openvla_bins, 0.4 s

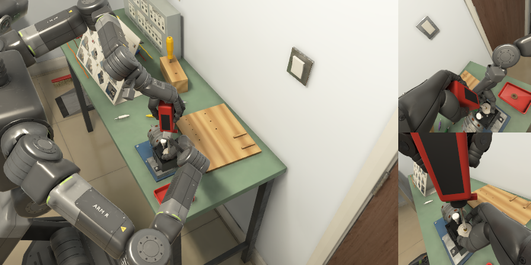R -105 64 1187, -63 30 71, 41 -65 64, 17, tips 13 25 124, 16 68 125, 6 45 63, -10 43 56, -22 42 51. L -96 -43 1066, 3 71 70, -99 10 -6, 35, tips 3 -21 123, 23 -69 125, 6 -73 126, -13 -67 122, -27 -67 109. Base. Camera 992, 3 -69 -72

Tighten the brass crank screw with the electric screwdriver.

129 128 128 128 128 128 61 128 120 128 128 136 129 128 128 129 128 128 129 128 128 128 128 123 123 128 126 126 52 129 128 128 128 128 128 128 128 128 128 128 128 128 128 128 128 128 128
